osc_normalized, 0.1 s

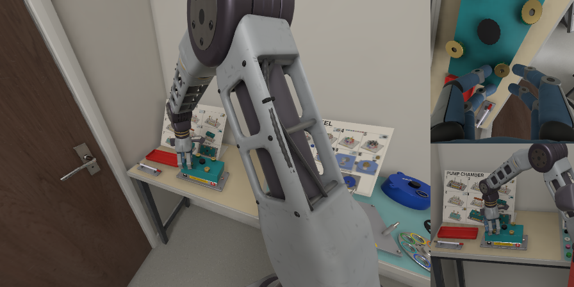R 825 127 100, 0 0 -100, -97 23 0, 32, tips 18 -24 146, 18 24 146, -18 18 145, -18 -18 145. Base. Head -18 33. Camera 297 162 541, 80 -26 -54, -31 -95 0

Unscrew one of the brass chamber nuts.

[0.021, -0.016, -0.001, 0.000, 0.000, -0.367, 0.61, 0.000, 0.000, 0.000, 0.000, 0.000, 0.000, 0.000, 0.000, 0.000, 0.000, 0.000, 0.000, 0.000, 0.000, 0.000, 0.000, 0.000]
